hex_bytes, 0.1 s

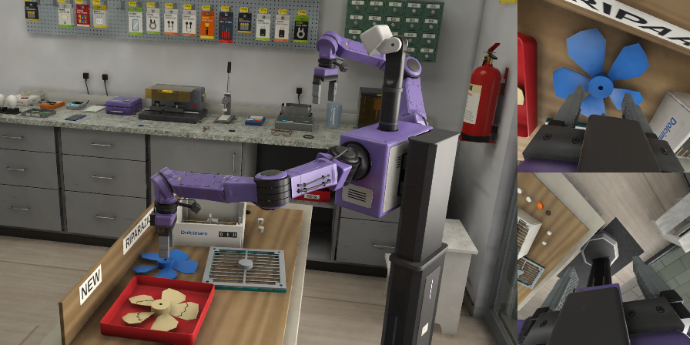R 268 336 2001, 0 100 0, 66 0 75, 94. L -245 716 1434, 0 100 0, 2 0 100, 65. Base. Camera 787, 1 31 95, 100 -5 0

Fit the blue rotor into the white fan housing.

8008008008008008000008107DF8438008008005C5800800800
